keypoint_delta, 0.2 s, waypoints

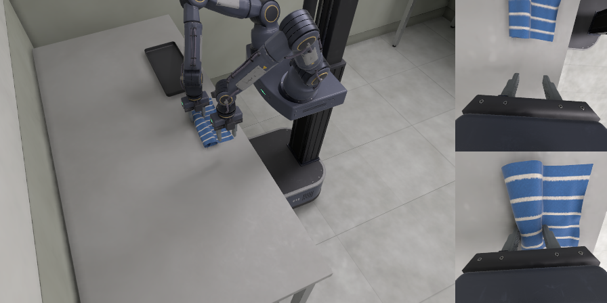R -153 1179 1116, 0 100 0, 92 0 38, 46. L -20 1063 907, 0 100 0, 92 0 39, 50. Base. Camera 1195, -1 79 61, 100 2 0

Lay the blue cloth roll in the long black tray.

R501500500502499501493501498 L501500500499501500499500500 B499499500
